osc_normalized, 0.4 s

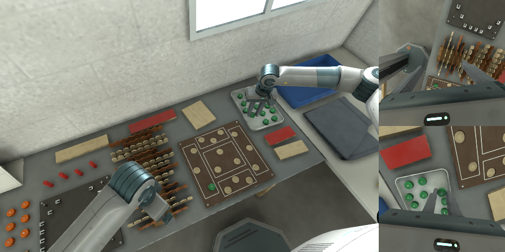R 659 -219 54, 1 1 -100, 44 90 1, 29. L 405 360 218, 0 0 -100, 90 43 0, 128. Base. Camera 245 292 880, 50 -19 -85, -41 -91 -3

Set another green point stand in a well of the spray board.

[-0.396, 0.435, 0.032, 0.035, -0.013, -0.001, 0.71, 0.000, 0.000, 0.000, 0.000, 0.000, 0.000, -1.00, 0.000, 0.000, 0.000]
